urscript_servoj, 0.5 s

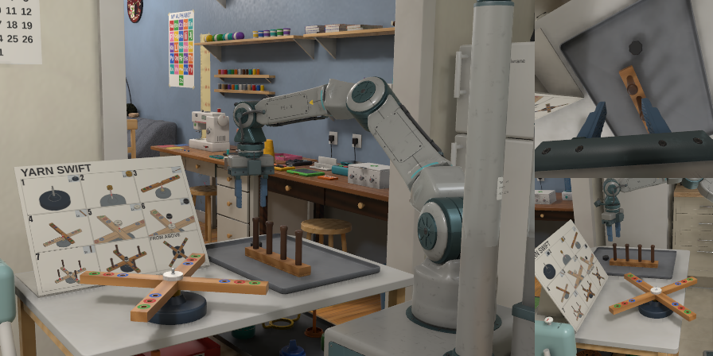R joints 26 54 47 61 143 -80 39, 703 -51 992, -1 0 -100, -42 -91 1, 52. Torso joints 497. Camera -580 978 1310, 75 -64 -15, -64 -76 1
servoj([0.4558, 0.9365, 0.8220, 1.0620, 2.4967, -1.3887, 0.6860])
rq_move(134)
set_torso([0.497])

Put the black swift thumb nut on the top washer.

servoj([0.4163, 1.1067, 0.7833, 0.7622, 2.4476, -1.4606, 0.5268])
